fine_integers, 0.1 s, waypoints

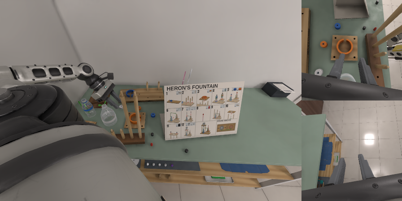R 338 -446 403, 47 -33 -82, -57 -82 0, 31. L 260 464 171, 32 -45 -83, -84 -54 -3, 34. Base. Head 45 43. Camera 98 58 572, 51 51 -69, 71 -71 0
33813,-44564,40323,27052,-8498,8518,3150,25968,46400,17085,24382,-13515,7639,3370,0,0,0,7851,7579

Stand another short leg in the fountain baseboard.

33801,-44596,40273,27009,-8615,8486,3150,17087,42669,15113,20555,-17706,6038,3284,-1,1,4,7827,7585
